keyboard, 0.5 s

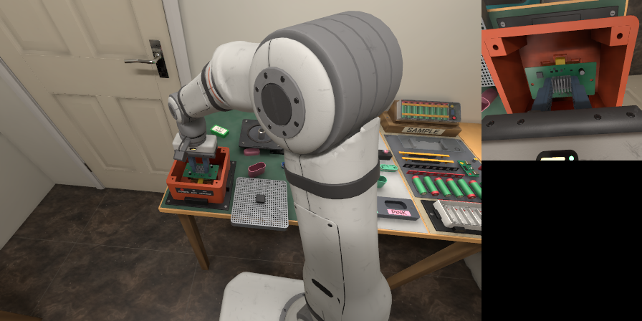R -123 511 429, 0 100 0, -99 0 11, 27. Base. Head 8 48. Camera 579, 0 74 67, 100 0 0

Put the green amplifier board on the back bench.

> d15 r39 x8
